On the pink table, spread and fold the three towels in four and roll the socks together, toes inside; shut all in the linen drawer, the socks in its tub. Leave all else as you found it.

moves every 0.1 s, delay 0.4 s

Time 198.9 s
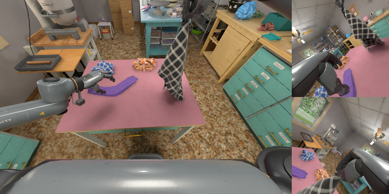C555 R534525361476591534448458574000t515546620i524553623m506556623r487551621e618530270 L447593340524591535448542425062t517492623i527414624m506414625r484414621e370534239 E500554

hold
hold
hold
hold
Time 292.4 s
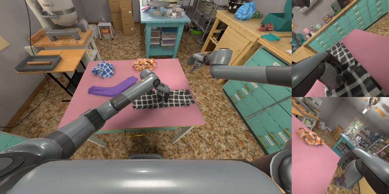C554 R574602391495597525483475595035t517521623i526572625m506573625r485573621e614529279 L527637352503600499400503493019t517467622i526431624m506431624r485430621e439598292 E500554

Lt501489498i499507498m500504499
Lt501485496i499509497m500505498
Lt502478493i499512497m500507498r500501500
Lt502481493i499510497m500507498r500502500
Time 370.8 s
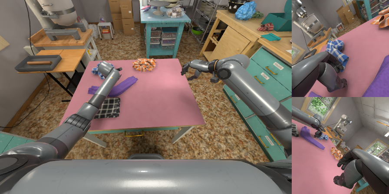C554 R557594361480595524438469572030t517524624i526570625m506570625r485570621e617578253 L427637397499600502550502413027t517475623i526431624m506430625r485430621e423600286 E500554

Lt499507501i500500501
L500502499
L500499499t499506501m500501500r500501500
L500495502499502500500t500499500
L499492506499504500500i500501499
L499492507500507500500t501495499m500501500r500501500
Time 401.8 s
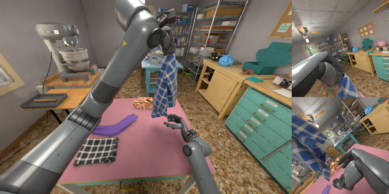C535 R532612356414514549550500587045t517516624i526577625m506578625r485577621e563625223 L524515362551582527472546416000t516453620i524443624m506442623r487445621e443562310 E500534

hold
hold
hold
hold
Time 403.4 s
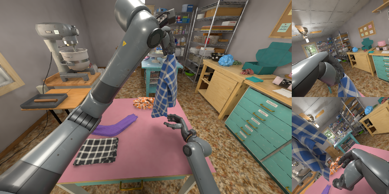C535 R532612356414514549550500587045t517516624i526577625m506578625r485577621e563625223 L524515362551582527472546416000t516453620i524443624m506442623r487445621e443562310 E500534

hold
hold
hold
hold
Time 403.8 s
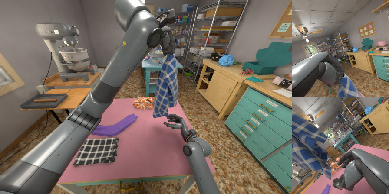C535 R532612356414514549550500587045t517516624i526577625m506578625r485577621e563625223 L524515362551582527472546416000t516453620i524443624m506442623r487445621e443562310 E500534

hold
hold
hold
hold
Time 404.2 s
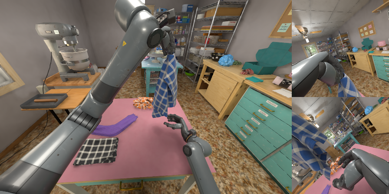C535 R532612356414514549550500587045t517516624i526577625m506578625r485577621e563625223 L524515362551582527472546416000t516453620i524443624m506442623r487445621e443562310 E500534

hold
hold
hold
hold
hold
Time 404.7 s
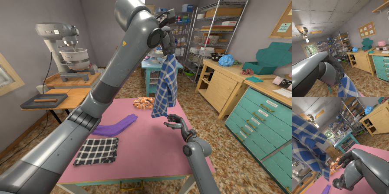C535 R532612356414514549550500587045t517516624i526577625m506578625r485577621e563625223 L524515362551582527472546416000t516453620i524443624m506442623r487445621e443562310 E500534

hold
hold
R496500500501499500500
R492499501501499501500e505500502
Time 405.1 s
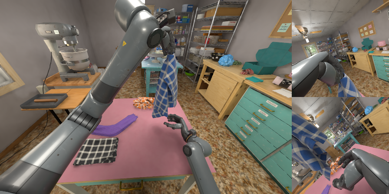C535 R532612356414514549550500587045t517516624i526577625m506578625r485577621e563625223 L524515362551582527472546416000t516453620i524443624m506442623r487445621e443562310 E500534

R488499502501499502500e507500504
R484500503501498503500e506499505
R481500504501498503500e503500507
R480499505501499502500t500502500m500499500r500499500e499501508
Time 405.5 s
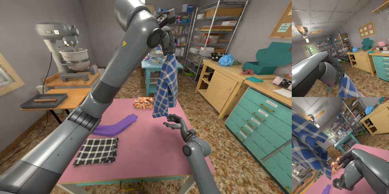C535 R530611356414513549549500587045t517516624i526577625m506578625r485577621e564625223 L524515362551582527472546416000t516453620i524443624m506442623r487445621e443562310 E500534

R480500506t500501500i500499500e494502509
R480501508t500502500i500498500m500498500r500498500e491502510
R482501508t500504500e489502510
R485501508t500501500e488502508
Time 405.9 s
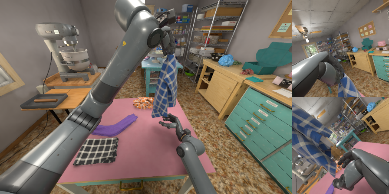C535 R523611358412509547547500588045t517516624i526577625m506578625r485577621e565625226 L524515362551582527472546416000t516453620i524443624m506442623r487445621e443562310 E500534

R489501506i500499500e489501506
R493501504e492500504
R497501502e496500502
Re499500501
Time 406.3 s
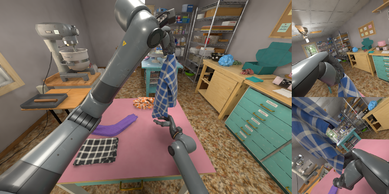C535 R515612362412509547547500588040t517519624i526576625m506576625r485576621e560626231 L524515362551582527472546416000t516453620i524443624m506442623r487445621e443562310 E500534

hold
hold
hold
hold
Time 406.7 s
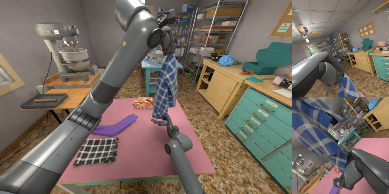C535 R513612363412509547547500588041t517518624i526575625m506576625r485576621e558626232 L524515362551582527472546416000t516453620i524443624m506442623r487445621e443562310 E500534

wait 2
R500499500t500501500m500499500r500497500
R500497500t501507499i500496499m500498499r501494500
R499497500t500503500i500498500m500497500r500498500
R499497501t500505500i500496500m500495500r500495500
R499497501t500503500i500497500r500495500
R500497500t500504500i500496500m500495500
Rt500503500i500496500m500496500r500498500
Rt500505499i500498500m500498500
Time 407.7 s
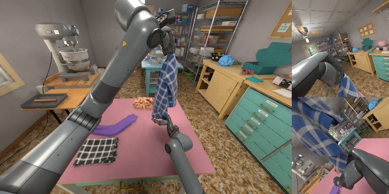C535 R513611363412509547547500588034t517522624i526573624m506573625r485572621e558626232 L524515362551582527472546416000t516453620i524443624m506442623r487445621e443562310 E500534

Rt501514497i499493499m500496499r500497500
Rt500503500i500496500m500496500
Rt500504499i500497499m500497499r500495500
Rt501513496i499492498m500494499r500495500
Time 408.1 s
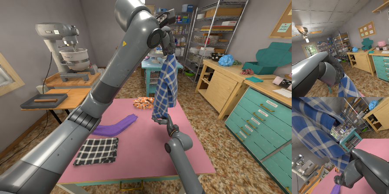C535 R513610363412509547547500588025t517527624i525568624m506567625r486567621e558626232 L524515362551582527472546416000t516453620i524443624m506442623r487445621e443562310 E500534

Rt500499501i500497501m500497500r500498500
Rt500500501i500500501m500499500r500498500
Rt499492503m500500501r500501500
Rt500501500i500498499m500499500r500497500
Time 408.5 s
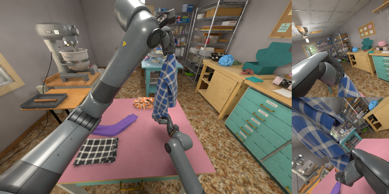C535 R513610363412509547547500588013t517534622i525563624m506563624r486562621e558626232 L524515362551582527472546416000t516453620i524443624m506442623r487445621e443562310 E500534

Rt500499501i500498501m500499501r500498500
Rt500502500i500500501m500499500r500496500
Rt501510497i500496499m500497499r500497500
Rt500501500i500498500m500499500r500498500
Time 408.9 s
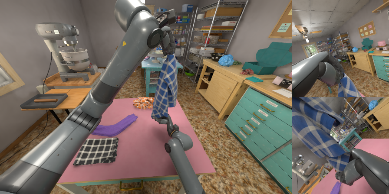C535 R513610363412509547547500588010t517535623i525561624m506561624r486561621e558626232 L524515362551582527472546416000t516453620i524443624m506442623r487445621e443562310 E500534

Rt500507498i500494498m500498499r500497500
Rt499496502i500500501m500499501
Rt499500501i500496500m500496500r500494500
Rt500501501r500494500
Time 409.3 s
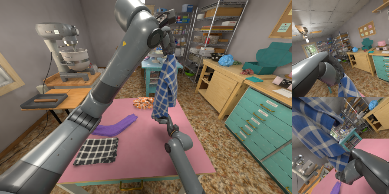C535 R513610363412509547547500588001t518541622i524558624m506559624r487557621e558626232 L524515362551582527472546416000t516453620i524443624m506442623r487445621e443562310 E500534

Rt500503500i500495500m500495500r501494500
Rt500504500i500495500m500495500
Rt500505500i499494499m500495500
Rt500502499i499494498m500494499
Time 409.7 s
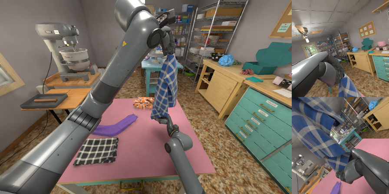C535 R513610363412509547547500588000t517539623i524555625m506556625r487552621e558626232 L524515362551582527472546416000t516453620i524443624m506442623r487445621e443562310 E500534

Rt501512496i499492497m500496498
Rt503526490i499485494m500492495
Rt505537482i498479490m500489493
Rt506538480i498477489m500488493
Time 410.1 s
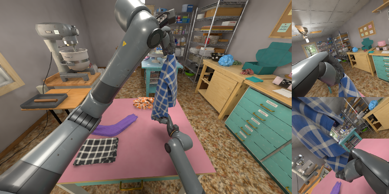C535 R513610363412509547547500588000t516538625i524553626m506554626r487547621e558626232 L524515362551582527472546416000t516453620i524443624m506442623r487445621e443562310 E500534

Rt506537481m500488494
hold
hold
hold
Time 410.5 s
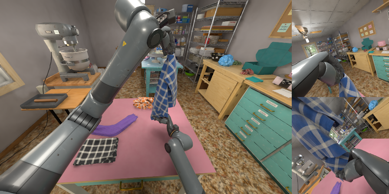C535 R513610363412509547547500588000t516540624i524551625m506553625r487547621e558626232 L524515362551582527472546416000t516453620i524443624m506442623r487445621e443562310 E500534

hold
hold
hold
hold
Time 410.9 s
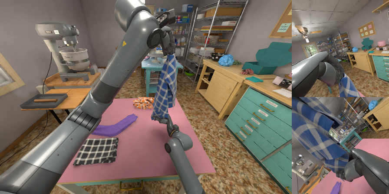C535 R513610363412509547547500588000t516540624i524551625m506553625r487547621e558626232 L524515362551582527472546416000t516453620i524443624m506442623r487445621e443562310 E500534

hold
hold
hold
hold
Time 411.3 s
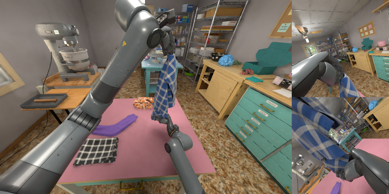C535 R513610363412509547547500588000t516540624i524551625m506553625r487547621e558626232 L524515362551582527472546416000t516453620i524443624m506442623r487445621e443562310 E500534

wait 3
R505497500501499498500e515499503 L495500500
R511494500502498495500e526498506 L489501500500499499500
R517490500503498492500e531495507 L483502500499499498500
R521485501504498490500 L479503499499499498500
R523481500504497488500 L474506499499498497500
R525478500504496486500 L472508499499498496500
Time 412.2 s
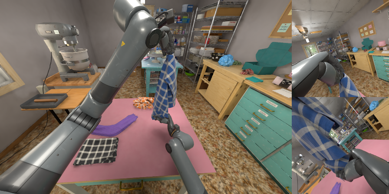C535 R515609363412511546546497589000t516540624i524551625m506553625r487547621e563626233 L521515362551581528473546415000t516453620i524443624m506442623r487445621e442563309 E500534

R525476500504496486500 L471509500498498496500
R523474500505497486500 L471510500498498496500
R521472499505497486500 L470512499498498496500
R518469498504497487500 L470513499498498496500
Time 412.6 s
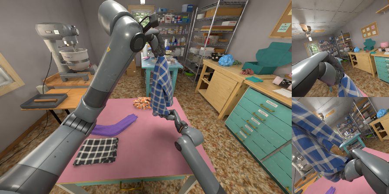C535 R525602363413525543540484590000t515541624i524551625m506553625r487547621e581621237 L511517362554579528477546414000t516453620i524443624m506442623r487445621e436569308 E500534

R517468498504497487500 L470515498498498495500
R515468498504497487500 L470517497498498495500
R514467498504497488500 L470518497498497495500
R513466498504497489500e529464508 L472519497498497495500
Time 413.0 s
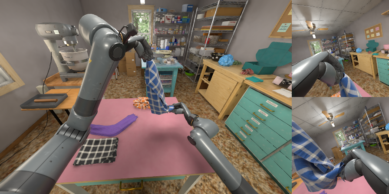C535 R534590362418540541531470590000t515541624i524551625m506553625r487547621e597611241 L498523362559576528483545412000t516453620i524443624m506442623r487445621e429578304 E500534

R512466497503497489500 L474521497498497495500
R510465497504497489500 L477522497498497495500
R507465498504497489500 L482524496498497494500
R505464499504497489500 L487526496498497494500
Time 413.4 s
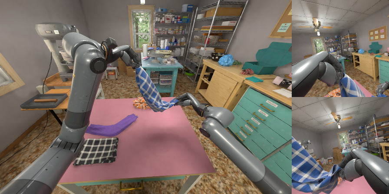C535 R541577361425552541520460589000t515542624i524551625m506554625r487547621e611596245 L485530360564572528491544411000t516453620i524443624m506442623r487445621e423589296 E500534

R502463499503497489500 L493528497498497494500
R499464500503498489500 L498530498498497494500
R496465500504498489500t507534482 L500533498498497494500
R494466500504497490500 L501535498498497493500
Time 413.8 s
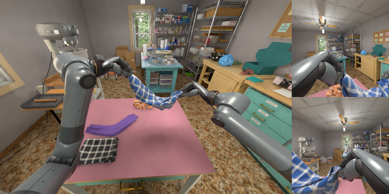C535 R544561360433562541509452587000t515542623i524551625m506554626r487547621e619580249 L477541359568567530499542409000t516453620i524443624m506442623r487445621e421600287 E500534

R492467500503497490500 L502535498498497493500
R491468500503498491500 L503535498498497494500
R490469500503498492500 L503535498497497494500
R489470499503498492500 L504534497497497494500
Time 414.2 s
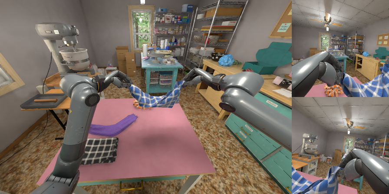C535 R543546360442570542497447585000t515542623i524551625m506554626r487547621e622565254 L476555358573560531507539408000t516453619i524443624m506442623r487445621e423612274 E500534

R487469499503498491500 L505534497498497494500
R485469500503498491500 L508534497498497494500e500509469
R481471500502498493500 L513531498498497494500e496506474
R478474500502498494500 L518528498498497494500e499505479
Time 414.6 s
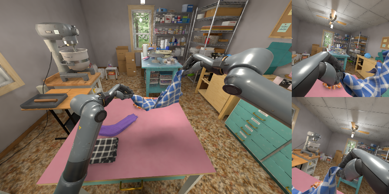C535 R539533360451576543487445582000t515542623i524551625m506554626r487547621e621555261 L478571357577555532515534407000t516453619i524443624m506442623r487445621e427620260 E500534

R479479500502499494500 L521523497499498495500e505505484
R483483500502499496500 L520519497499498497500e506503488
R487487499502499497500 L515513498499499497500e504502493
R490491499 L511509499499499498500e501501496
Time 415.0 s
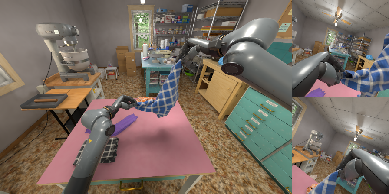C535 R531521360459580544478444580000t515542623i524551625m506554626r487547621e616548272 L484584356581548535522530407000t516453619i524443624m506442623r487445621e428623248 E500534

R494496499 L505505499
R498499500
L500499500
hold
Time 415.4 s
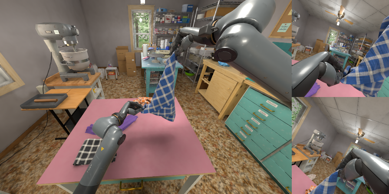C535 R525515360463581546474444578000t515542623i524551625m506554626r487547621e611545279 L490591356582545536525528407000t516453619i524443624m506442623r487445621e429624244 E500534

hold
hold
hold
Lt505480490m500507498
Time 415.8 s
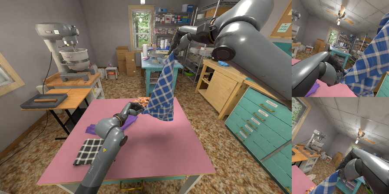C535 R524515360462581546474443578000t515542623i524551625m506554626r487547621e611545279 L491591356582545536526527407000t516453619i524443624m506442623r487445621e429624244 E500534

Lt503490496i499510496m500504499r500499500
Lt502507502i500499500m500498501r499494500
Lt501516504i500495501m500495501r499492500
Lt501517504i500495501m500495501
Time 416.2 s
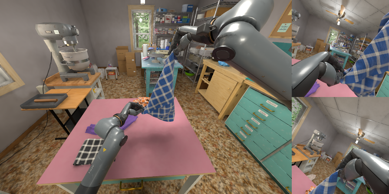C535 R524515360462580546474443578000t515542623i524551625m506554626r487547621e611545279 L491591356582545536526527407000t516453619i524443624m506442623r487445621e430624244 E500534

hold
Lt500504500m500499500
hold
Lt500502500i500497500m500497500r500496500
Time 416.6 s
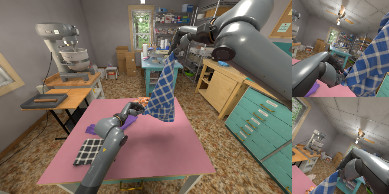C535 R524515360462580546474443578000t515542623i524551625m506554626r487547621e611545279 L491591356582545536526527407011t517466623i525439625m506438624r486438621e430624244 E500534

Lt500503500i500496500m500496500
Lm500497500
hold
Lt500504500i500497500m500497500r500497500
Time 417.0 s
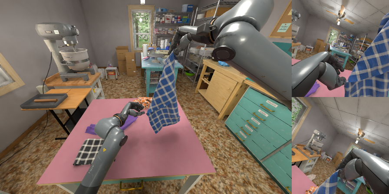C535 R524515360462580546474443578000t515542623i524551625m506554626r487547621e611545279 L491591356582545536526527407017t517470623i525437625m506437624r486436621e430624244 E500534

Li500496500m500496500r500496500
hold
hold
hold
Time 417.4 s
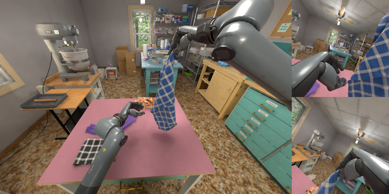C535 R524515360462580546474443578000t515542623i524551625m506554626r487547621e611545279 L491591356582545536526527407024t517473623i525433625m506433624r486433621e430624244 E500534

hold
L495501498500500498500t500502500i500499500m500499500r500499500
L490502497499499497500i500498500m500498500r500498500
L484502495499497495500t500504500i500497500m500497500r500497500
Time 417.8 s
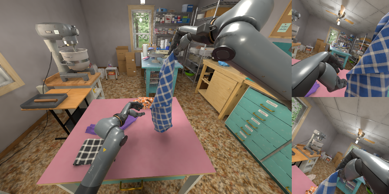C535 R524515360462580546474443578000t515542623i524551625m506554626r487547621e611545279 L491591356582545536526527407030t517476623i526430625m506430625r485430621e430624244 E500534

L480504493498496494500t500502500
L478505492497496492500t500506500i501495500m500494500r500495500
R500499500500500499500 L477507492497496490500
L479509494497495489500m500497500e497499477
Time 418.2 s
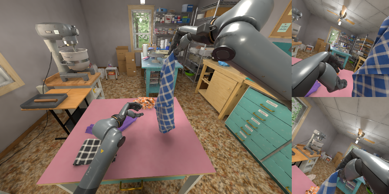C535 R524515360462580546474443578000t515542623i524551625m506554626r487547621e611545279 L487592354583542537529525408034t517478623i526428625m506428625r485428621e429625240 E500534

L483510494496494489500e496498479
L485511494496494489500r500499500e501499480
L488512495497494489500e503500482
R500500499 L492511497497495490500e501499485
